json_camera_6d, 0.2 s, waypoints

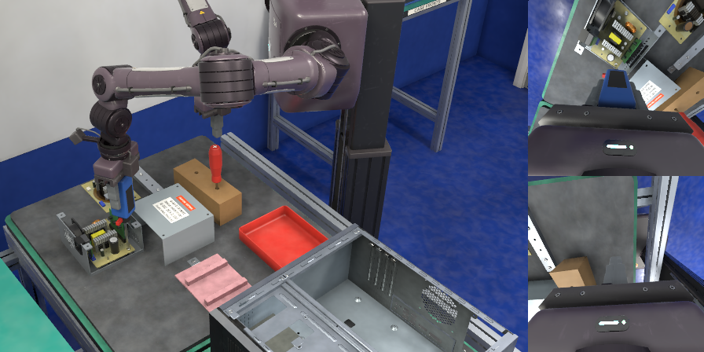R -126 -118 1926, -2 79 61, 79 -36 50, 0. L -316 47 1593, -1 80 60, 36 -56 74, 42. Base. Camera 1183, 2 -79 -61
{"right": {"position": [-0.126, -0.118, 1.926], "rotation": [-0.615, -0.488, 0.619, 0.788, -0.361, 0.499], "gripper": 0.000}, "left": {"position": [-0.316, 0.047, 1.593], "rotation": [-0.931, -0.231, 0.282, 0.364, -0.559, 0.745], "gripper": 0.042}, "base": [0.000, 0.000, 0.000]}

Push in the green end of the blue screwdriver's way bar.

{"right": {"position": [-0.126, -0.118, 1.926], "rotation": [-0.615, -0.488, 0.619, 0.788, -0.362, 0.498], "gripper": 0.001}, "left": {"position": [-0.315, 0.052, 1.597], "rotation": [-0.927, -0.240, 0.287, 0.374, -0.563, 0.737], "gripper": 0.032}, "base": [0.000, 0.000, 0.000]}
